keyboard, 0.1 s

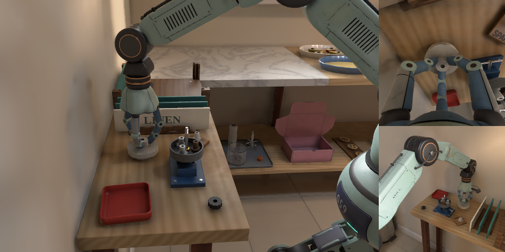R -117 410 694, 0 100 0, 79 0 -61, 21, tips 0 -18 146, 17 9 146, -15 9 146. Base. Camera 456, 1 47 88, 100 -1 0

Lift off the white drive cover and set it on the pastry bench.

> f2 x15 thumb 0 -2 1 index 1 1 2 middle -2 1 2
